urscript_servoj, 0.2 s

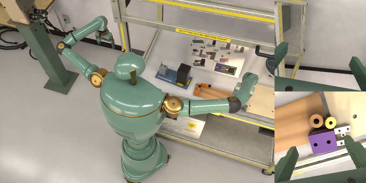R joints 106 69 -122 66 -103 87 -32, 451 -583 90, 0 0 -100, 1 -100 0, 82. L joints 154 76 -132 115 153 -125 80, 351 397 289, 0 0 -100, 0 100 0, 110. Torso joints 427. Base. Camera -585 -421 1539, 45 29 -84, 45 -89 -7
servoj([1.8471, 1.2048, -2.1319, 1.1515, -1.7902, 1.5140, -0.5577]) # right
rq_move(65) # right
servoj([2.6833, 1.3290, -2.2972, 2.0132, 2.6674, -2.1862, 1.3974]) # left
rq_move(0) # left
set_torso([0.427])
set_base([0.000, 0.000, 0.0000])

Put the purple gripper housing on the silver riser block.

servoj([1.8015, 1.2421, -2.1267, 1.1957, -1.7844, 1.4487, -0.5206]) # right
set_base([0.000, 0.000, 0.0001])
